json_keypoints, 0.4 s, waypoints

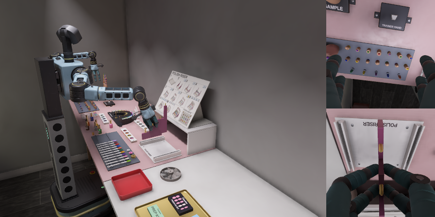R 303 -646 925, 34 -1 -94, 8 100 2, 0, tips 19 -7 129, 19 9 131, -19 9 130, -19 -7 131. L 356 420 1017, 0 0 -100, 0 -100 0, 112, tips 19 66 131, 19 -66 131, -19 -66 131, -19 66 131. Base. Camera -332 -1659 1458, 54 77 -33, 82 -58 -1
{"right": {"points": [261.7, -644.3, 1037.9, 301.9, -655.6, 924.9, 303.6, -635.6, 925.3], "thumb": [18.6, -7.2, 129.4], "index": [18.6, 8.7, 130.8], "middle": [-18.6, 8.9, 130.2], "ring": [-18.6, -7.2, 130.5]}, "left": {"points": [356.0, 420.3, 1136.7, 355.8, 354.3, 1016.8, 355.8, 486.0, 1016.7], "thumb": [18.6, 66.1, 131.0], "index": [18.6, -66.1, 131.0], "middle": [-18.6, -66.1, 131.0], "ring": [-18.6, 66.1, 131.0]}, "base": [0.0, 0.0, 0.000]}

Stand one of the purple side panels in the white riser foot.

{"right": {"points": [197.1, -712.4, 982.1, 237.0, -727.4, 869.5, 239.7, -707.6, 869.6], "thumb": [18.6, 26.9, 102.4], "index": [18.6, -39.1, 75.6], "middle": [-18.6, -38.9, 77.1], "ring": [-18.6, 39.7, 76.7]}, "left": {"points": [355.6, 420.1, 1136.9, 355.4, 354.1, 1017.0, 355.5, 485.8, 1016.8]}}
